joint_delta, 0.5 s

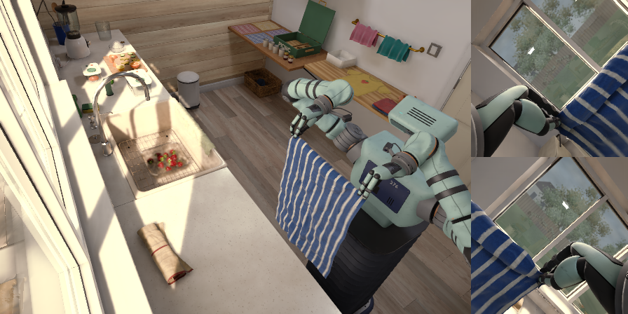R joints 110 79 -45 122 114 -118 107, 402 -193 1453, 50 -1 -86, 86 -1 50, 0, tips 13 31 105, 18 41 105, 2 39 105. L joints 112 56 -43 117 118 -139 128, 405 92 1452, 50 -1 -87, -87 1 -50, 0, tips 14 -30 104, 18 -41 105, 3 -36 104. Torso joints 338. Base. Camera 1010 366 2063, -42 -61 -67, -85 52 6

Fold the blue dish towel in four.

R502500499502501499503500t502522490i498487494m502494497 L499502501503499500500500t501481492i498515493m501504498 B500500500
